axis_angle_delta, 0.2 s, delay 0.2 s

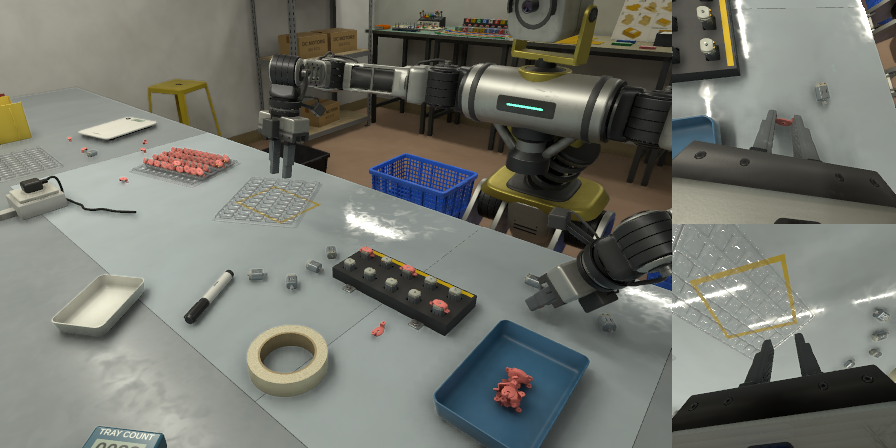R 447 -378 110, 18 0 -98, 0 100 0, 31. L 408 193 30, -21 -53 -82, -93 36 0, 23. Base. Camera 1046 352 486, -64 -60 -48, -68 73 -2

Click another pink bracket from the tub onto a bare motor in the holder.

right position: 0.0 0.0 0.0
left position: 2.9 -3.4 3.7; rotation: 0.24 -0.77 -0.59 20.3; gripper: 0.0
base: 0.0 0.0 0.0
